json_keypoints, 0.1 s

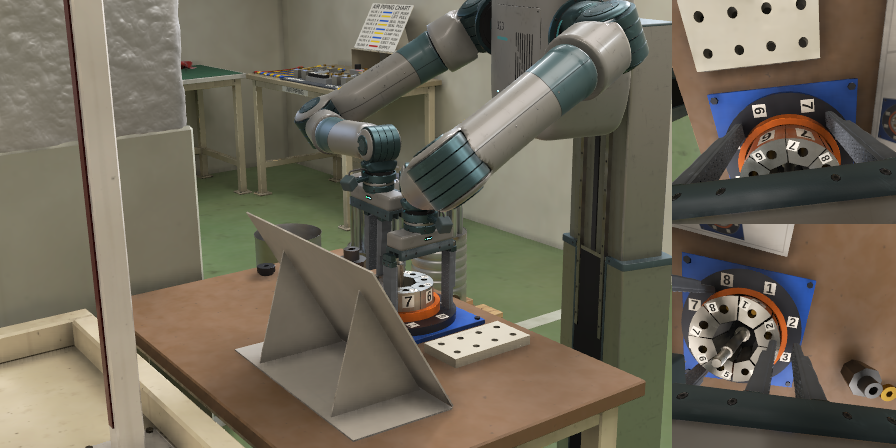R 403 -63 95, 2 -5 -100, 30 -95 6, 24. L 362 68 41, 0 -1 -100, 95 30 0, 128. Base. Camera 1024 1690 725, -28 -92 -28, -95 30 -3
{"right": {"points": [400.3, -56.8, 214.7, 396.0, -42.2, 93.6, 409.3, -84.2, 96.1]}, "left": {"points": [361.3, 69.0, 160.9, 432.2, 90.6, 40.9, 291.3, 45.6, 40.8]}, "base": [0.0, 0.0, 0.000]}

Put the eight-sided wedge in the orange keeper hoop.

{"right": {"points": [400.3, -56.5, 214.6, 396.0, -42.0, 93.6, 409.3, -84.0, 96.1]}, "left": {"points": [360.1, 80.6, 178.1, 431.1, 102.1, 58.2, 290.1, 57.0, 58.0]}, "base": [0.0, 0.2, 0.000]}
